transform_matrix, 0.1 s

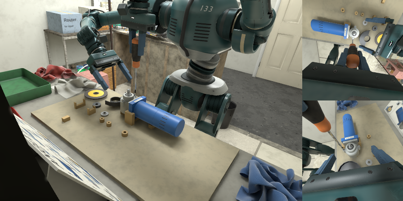R 397 -108 135, -1 77 -64, 100 2 0, 110. L 355 -58 254, 0 0 -100, -4 -100 0, 29. Base. Camera 875 406 438, -71 -52 -47, -62 78 7
right matrix: -0.012 1.000 -0.012 0.397 0.641 0.017 0.768 -0.108 0.768 0.002 -0.641 0.135; gripper: 0.110
left matrix: 0.999 -0.040 0.001 0.355 -0.040 -0.999 -0.001 -0.058 0.001 0.001 -1.000 0.254; gripper: 0.029
base: 0.000 0.000 0.000

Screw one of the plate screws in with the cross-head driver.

right matrix: -0.013 1.000 -0.011 0.397 0.640 0.017 0.768 -0.108 0.768 0.003 -0.640 0.135
left matrix: 0.919 0.393 0.002 0.355 0.393 -0.919 -0.001 -0.058 0.002 0.002 -1.000 0.254; gripper: 0.000
